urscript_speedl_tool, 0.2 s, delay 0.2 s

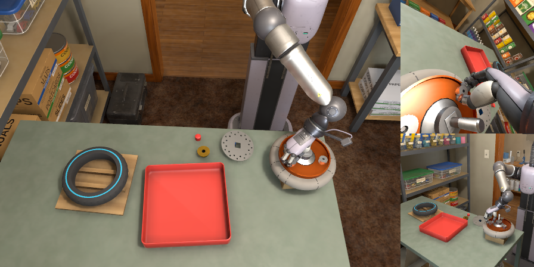R 280 863 513, 0 100 0, -87 0 -49, 17, tips 13 25 104, 20 55 105, 4 54 105, -8 34 50. Base. Camera 984, 0 81 58, 100 0 0

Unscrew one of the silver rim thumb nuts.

speedl(in_tool([-0.003, 0.001, 0.000, -0.03, -0.02, -0.84]), a=5)
rq_move(250)
set_thumb([0.000, 0.000, 0.000])
set_index([0.000, 0.000, 0.000])
set_middle([0.000, 0.000, 0.000])
set_ring([0.000, 0.000, 0.000])
set_base([0.000, 0.000, 0.00])
